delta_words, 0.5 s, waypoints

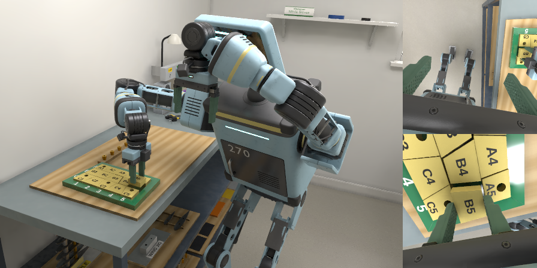R -196 598 1051, 0 100 0, 43 0 90, 41. L -3 288 877, 0 100 -1, -80 0 60, 110. Base. Camera 1513, 2 37 93, 100 -6 0

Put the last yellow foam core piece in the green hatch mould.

R left 2 down 14 tipaway 0 close 2 L right 0 B500500500
